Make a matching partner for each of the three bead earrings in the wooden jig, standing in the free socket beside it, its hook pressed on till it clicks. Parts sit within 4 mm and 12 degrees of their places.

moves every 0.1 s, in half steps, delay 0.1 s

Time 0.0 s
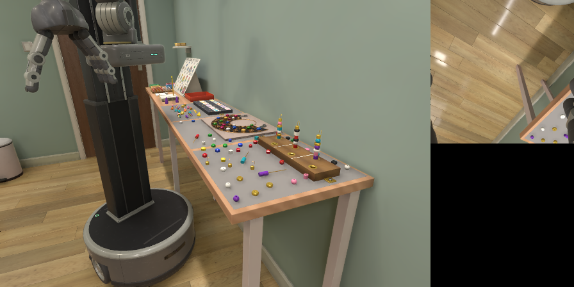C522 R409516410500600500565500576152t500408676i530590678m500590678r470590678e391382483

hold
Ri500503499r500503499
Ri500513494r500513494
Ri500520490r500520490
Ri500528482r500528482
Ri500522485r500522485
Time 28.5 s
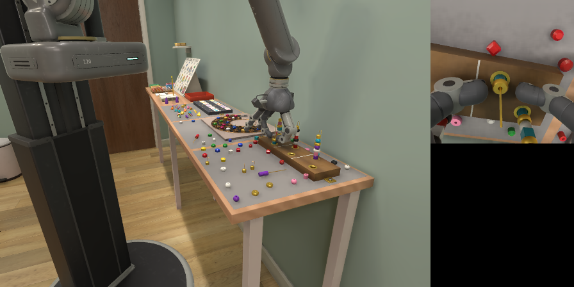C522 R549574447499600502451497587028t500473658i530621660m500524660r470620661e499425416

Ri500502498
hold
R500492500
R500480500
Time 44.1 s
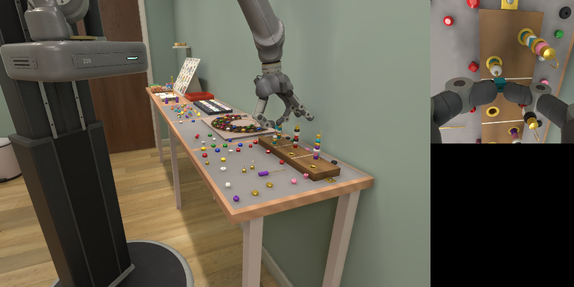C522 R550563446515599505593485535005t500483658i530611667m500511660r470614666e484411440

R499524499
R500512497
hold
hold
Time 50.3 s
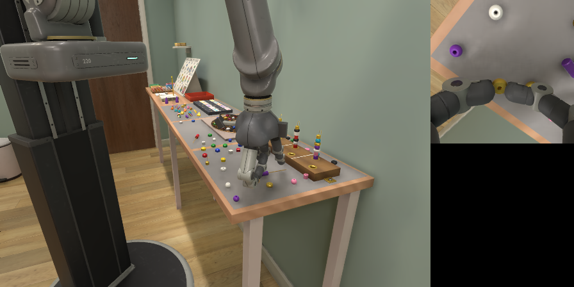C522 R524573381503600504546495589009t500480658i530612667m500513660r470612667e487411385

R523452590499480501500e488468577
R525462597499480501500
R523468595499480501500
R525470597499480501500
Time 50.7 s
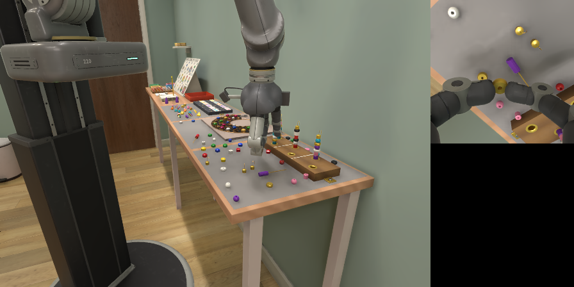C522 R529561399502600504532496595009t500481658i530611667m500513660r470616664e484404400

R526470598500480500500
R527468597500480500500
R526470595500480500500
R527474597500480500500
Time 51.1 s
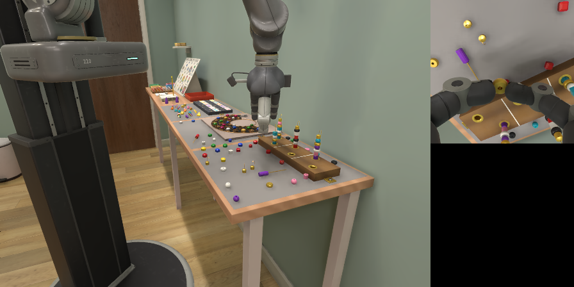C522 R535554421501600503517497599009t500481658i530611667m500513660r470616664e482401413

R533486594500482500500
R541498585500482500500e516524550
R543514562500484500500e524534539
R538524541500488500500
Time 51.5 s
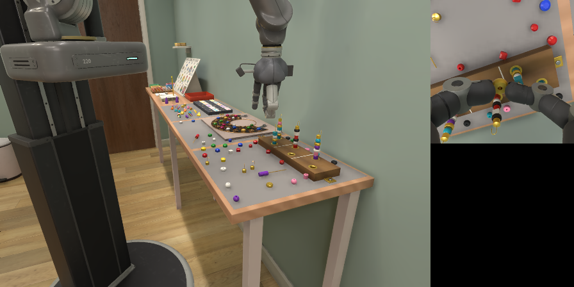C522 R542551441500600503502497600009t500481658i530611667m500513660r470617664e483404423

R526524519500492500500
R517516508
R507508501
hold
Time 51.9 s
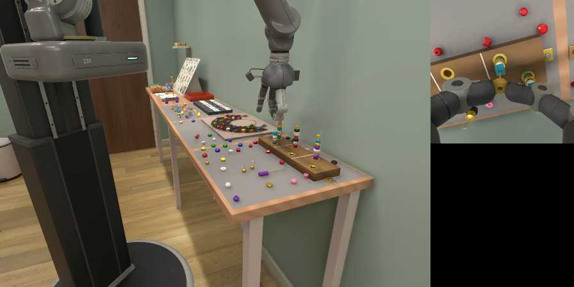C522 R549556447499600502496498600009t500481658i530611667m500513660r470617664e488411427

hold
hold
R501508501
R503516500
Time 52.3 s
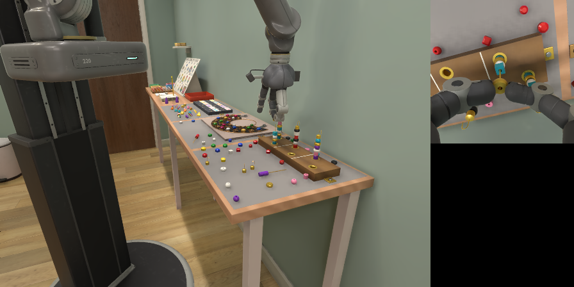C522 R549556447500600502496498600009t500481658i530611667m500513660r470617664e489411427

R503518500
R500516500
R499522499
R500530500
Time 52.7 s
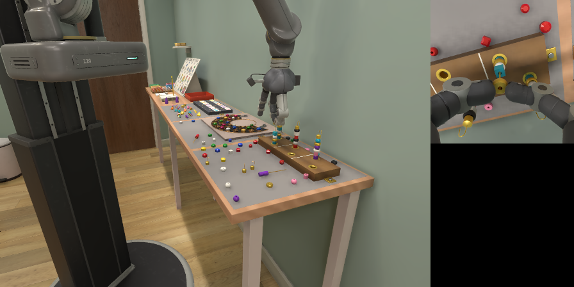C522 R549560447500600502496498600009t500481658i530611667m500513660r470617664e490413427

R500528500
R500520500
R500508500
R500502500
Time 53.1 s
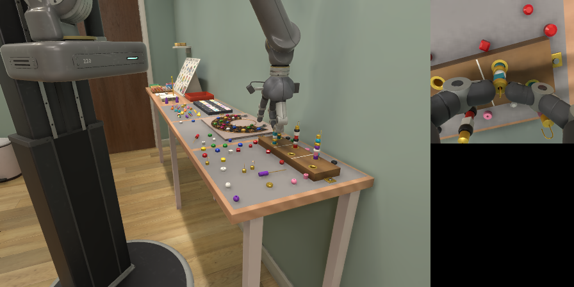C522 R549565447499600502496498600009t500481658i530611667m500513660r470617664e493417427

hold
hold
Rt500501500m500498499
Rm500499500
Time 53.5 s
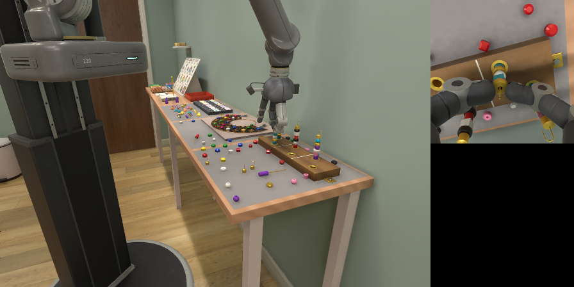C522 R549566447500600502496498600009t500481658i530611667m500513660r470617664e493417427

Rt500499500m500501500
Rt500498500m500503500
Rt500496500m500504500
Rt500492500i500504497m500510500r500503498
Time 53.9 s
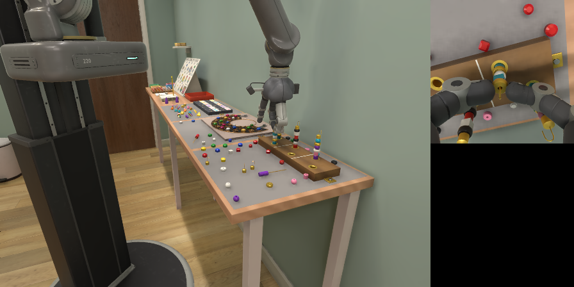C522 R549566447500600502496498600011t500480658i530611667m500514660r470617664e493417427

Ri500509494m500510500r500505496
Rt500495500i500511492r500506495
Rt500498500i500509493r500505495
Rr500504496
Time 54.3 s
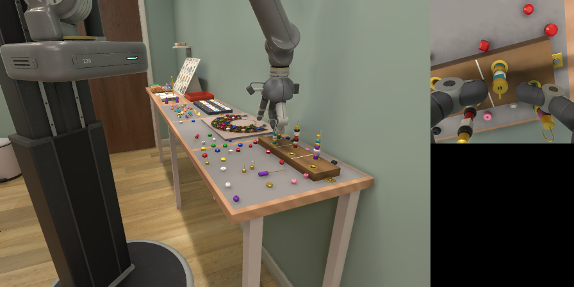C522 R549566447500600502496498600028t500473658i530621660m500524660r470621660e493417427

Ri500504496
Rr500503497
Ri500504496
Ri500503497r500503497
R499498499r500503497
R493492496r500503497
R484484491500498500500i500503497r500503497
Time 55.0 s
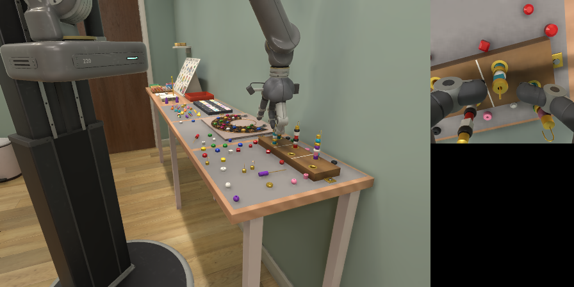C522 R549566447500600502496498600029t500473658i530621661m500525660r470619662e493417427

R472474474503494500500r500503497
R466470454506492500500
R472480427506490500500i500503497
R483496410507488501500
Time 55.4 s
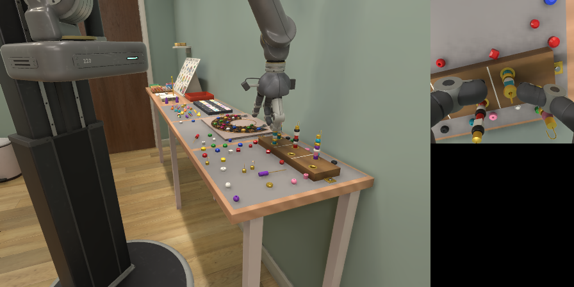C522 R544561441500600504492496600029t500473658i530619662m500525660r470616664e489411421

R492510403509488503500i500503497r500506495
R499516401507488501500i500506494
R501520402506488503500
R502520404506488503500r500505496e506522421
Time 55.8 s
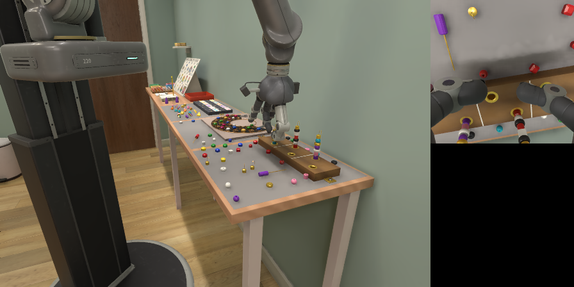C522 R541562421499600509483491598029t500473658i530618663m500525660r470617664e490410402

R504522402507488501500r500505496e503526421
R507524405507488501500r500505496
R514532415506488503500r500504496
R526540431506490503500r500503497
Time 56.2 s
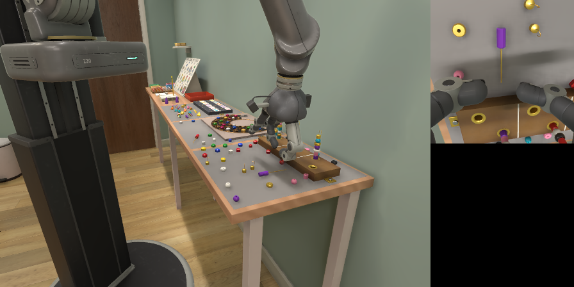C522 R542567400496599514473485595029t500473658i530619662m500525660r470622660e490416384

R531542461504492501500
R529538486503494500500
R523526502
R516516504
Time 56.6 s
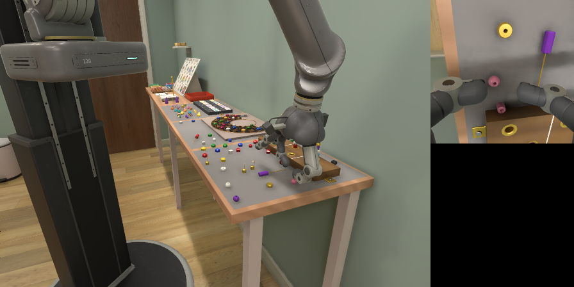C522 R548575390494598518467481593029t500473658i530619662m500525660r470624657e494428375

R507508504500500500500
hold
hold
hold
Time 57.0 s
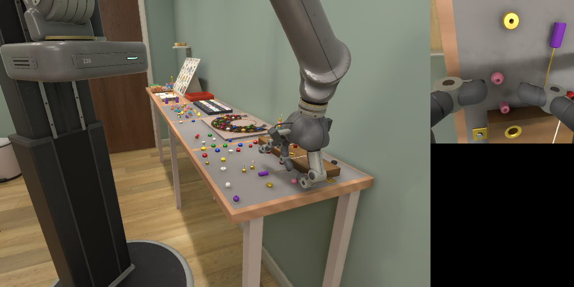C522 R550578390493598518467481592029t500473658i530619662m500525660r470624657e495431376

hold
R499506499t500504500m500496500
R499514499t500505500m500495500
R500520500m500495500
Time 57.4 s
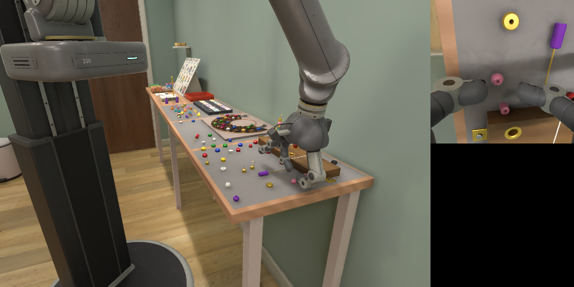C522 R550579390494598518467481592026t500474658i530619662m500524660r470624657e496431376

R500518500t500504500m500495500
R500512500t500503500m500495500
R501506499t500503500m500495500
Rt500503500m500495500
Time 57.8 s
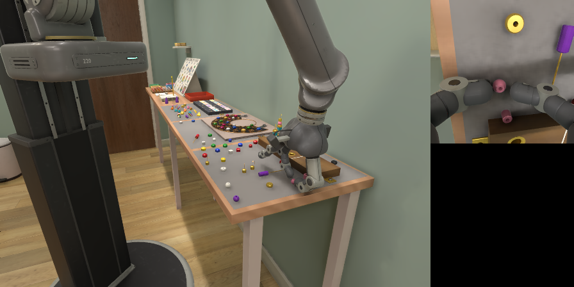C522 R550582390493598518467481592016t500478658i530619662m500518660r470624657e497434375

Rt500504500m500495500
Rt500504500m500495500
Rt500504500m500495500
Rt500505500m500495500
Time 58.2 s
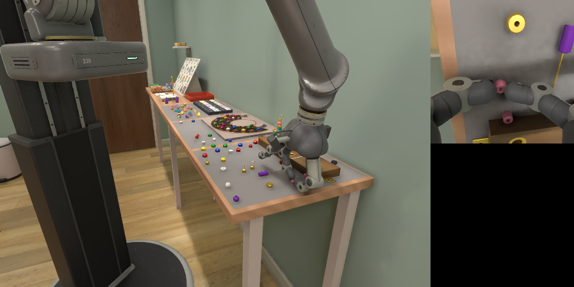C522 R550582390494598518467481592007t500482659i530619662m500512660r470624657e497434375

Rt500501498i500505496m500497498r500498501
R499500501i500502498r500494505
R497490506i500499500r500493506
R498476514i500498502
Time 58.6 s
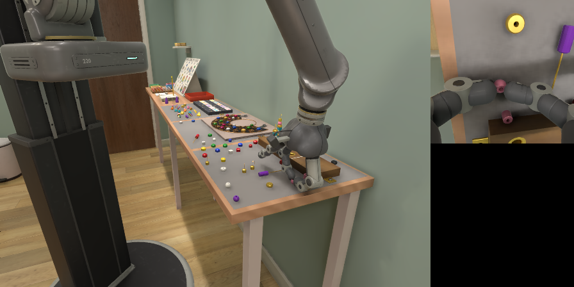C522 R550582390493598518467481592007t500482658i530619662m500512660r470621660e497434375

R494458538499500499500r500493505
R488448563i500502499r500493505
R484442581497500500500
R483442588497500500500
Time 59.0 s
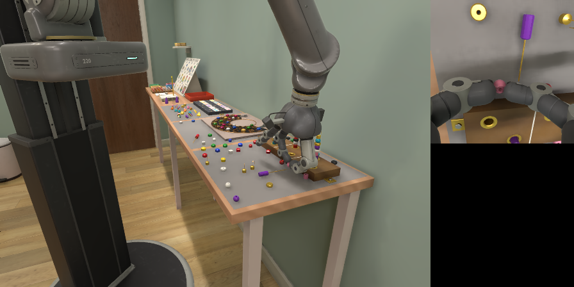C522 R548572401494598517467482593007t500481658i530616664m500512660r470613666e495426380

R483444591497500500500
R482444593i500498501r500499501
R483444594497500500500e478454567
R485446595i500497502e477458569
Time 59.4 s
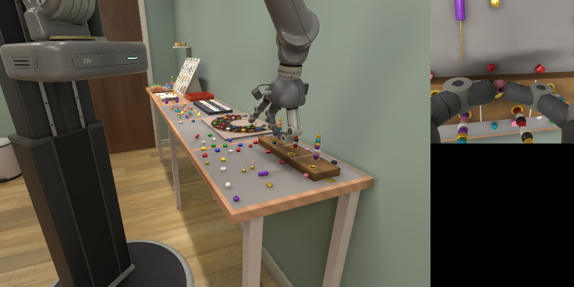C522 R545560421495599515467484593007t500481658i530616665m500512660r470611667e491414393

R490454595i500496503e482470563
R500466591499500499500e491484557
R517492573
R529516551
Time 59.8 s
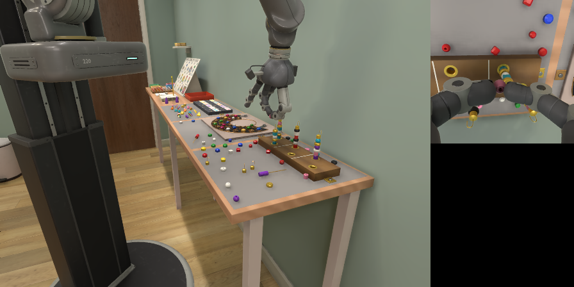C522 R544551441496599513467486593007t500481658i530612667m500512660r470611668e487407408

R528524526
R519518509500500500500
hold
hold
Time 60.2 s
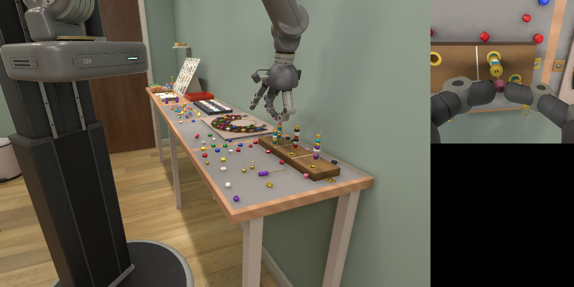C522 R549555447496599513467487594007t500481658i530611668m500512660r470611668e491412413

R500500500
hold
R500502500
R499508499503500494500
R499516499507500490500
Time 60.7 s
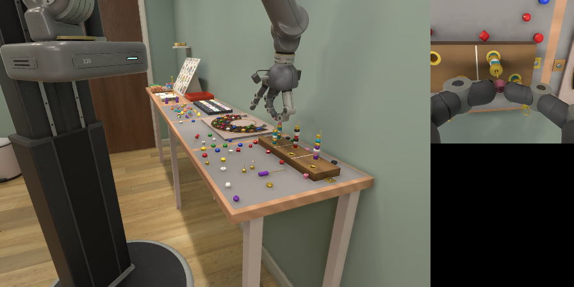C522 R549555447497599513467486593007t500481658i530611668m500512660r470611668e492412413

R499516499505500491500
R500514500504500496500
R501516501
R500522500
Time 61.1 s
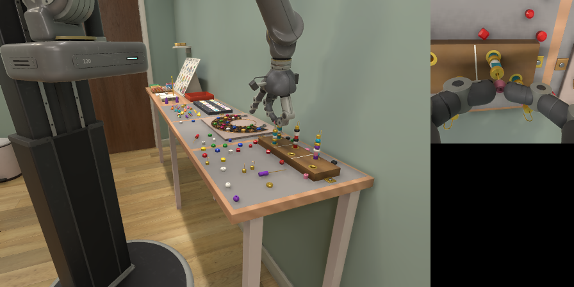C522 R549559447501599517466485593007t500481658i530611668m500512660r470611668e492413410

R499520499
R500514500
R500508500
hold
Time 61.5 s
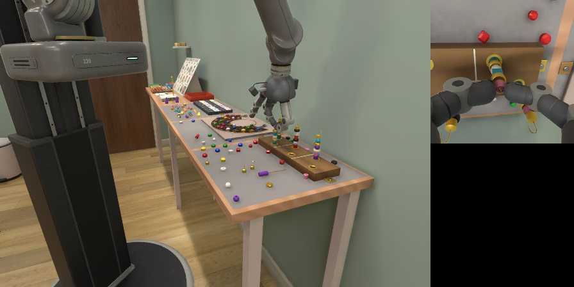C522 R549563447501599517466485593007t500481658i530611668m500512660r470611668e494416410

hold
hold
hold
Rt500501500m500498499
Rt500501500m500499500
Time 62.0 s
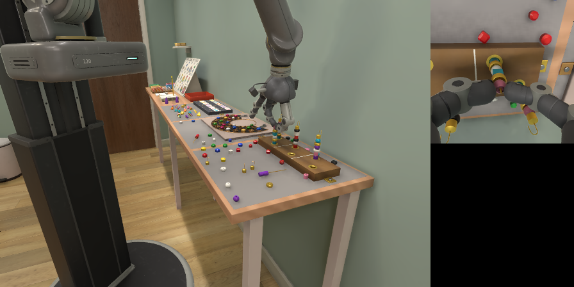C522 R549563447501599517466485593007t500481658i530611668m500512660r470611668e494416410

Rt500499500m500501500
Rt500497500m500503500
Rt500495500m500505500
Rt500490500i500506496m500513500r500506496
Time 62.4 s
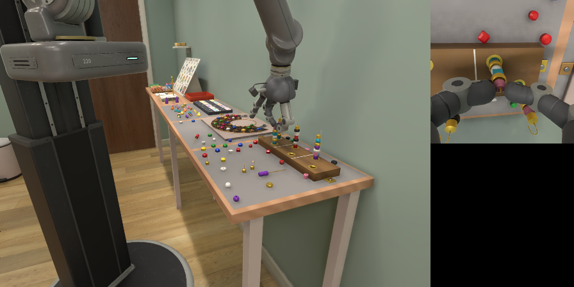C522 R549563447501599517466485593009t500480658i530611668m500513660r470611668e494416410

Rt500493500i500510493r500510493
Ri500510492r500511492
Rt500499500r500508493
Ri500505496
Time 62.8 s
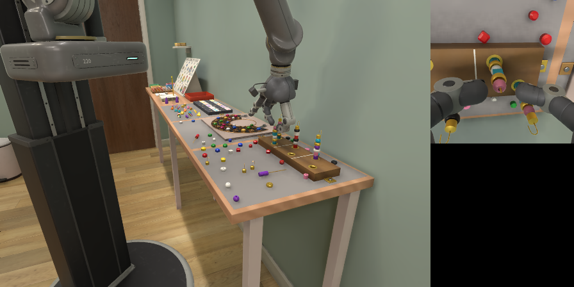C522 R549563447501599517466485593028t500473658i530619662m500524660r470621660e494416410

Rr500504496
Ri500505496
Ri500503497r500503497
Rr500503497
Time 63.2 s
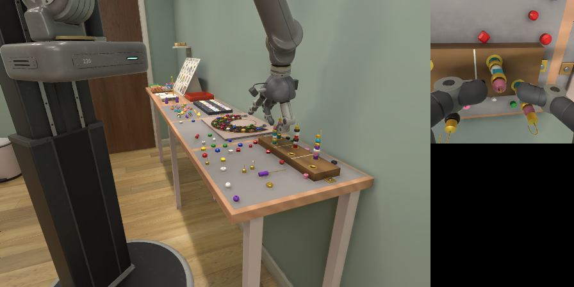C522 R549563447501599517466485593029t500473658i530624658m500525660r470620661e494416410

R497496497i500502498
R491490495500502500500r500503497
R477486489500508500500
R451492479499518501500r500503497
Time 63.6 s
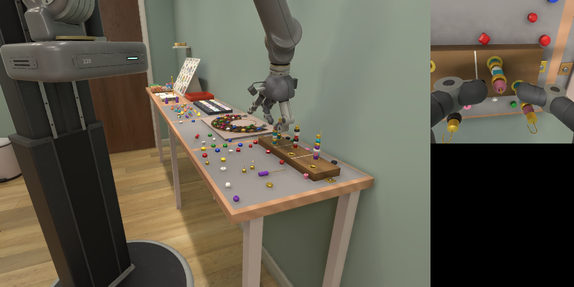C522 R548562446502599517468485593029t500473658i530622659m500525660r470619662e493415410

R428502468496526502500r500503497
R414510460497530503500r500503497
R407516456497530503500
R405518455497532503500
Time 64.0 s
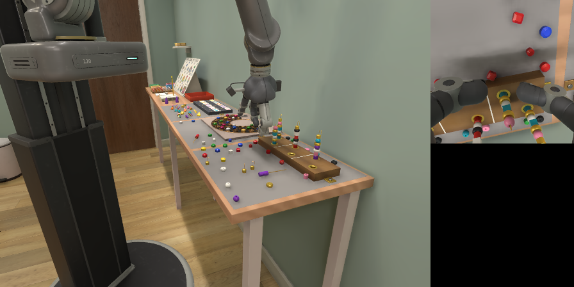C522 R531563439503599514487486598029t500473658i530623659m500525660r470616664e488407410

R407518456497532503500
R407518459497532506500r500506495
R408520458497532506500
R412522459499530504500
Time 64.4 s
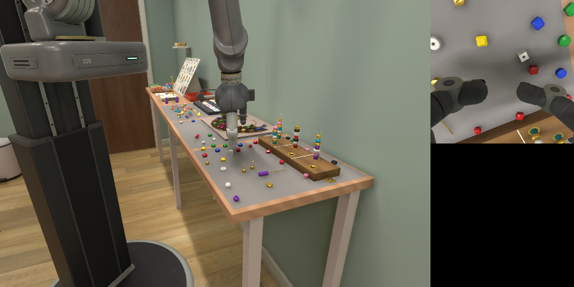C522 R511567429504599512512488598029t500473658i530623659m500525660r470616664e484403409

R420522463499526504500r500505496
R435522470499522504500r500505496
R454522479499518501500r500505496
R474522490499510501500r500504496
